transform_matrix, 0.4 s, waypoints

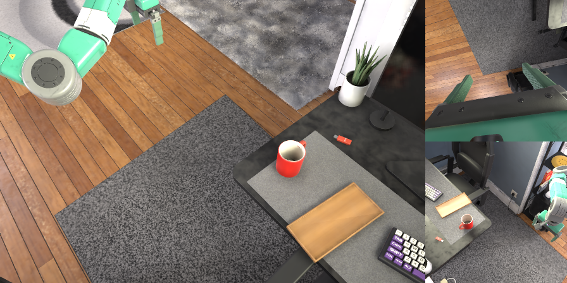R 468 -136 367, 0 0 -100, 0 -100 0, 110. Base. Camera 125 -903 947, 34 48 -81, 79 -62 -4
matrix: 1.000 0.000 0.000 0.468 0.000 -1.000 0.001 -0.136 0.000 -0.001 -1.000 0.367; gripper: 0.110
base: 0.000 0.000 0.000

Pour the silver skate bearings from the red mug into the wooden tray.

matrix: 1.000 0.000 -0.001 0.468 0.000 -1.000 0.001 -0.137 -0.001 -0.001 -1.000 0.367
base: 0.000 -0.065 0.000
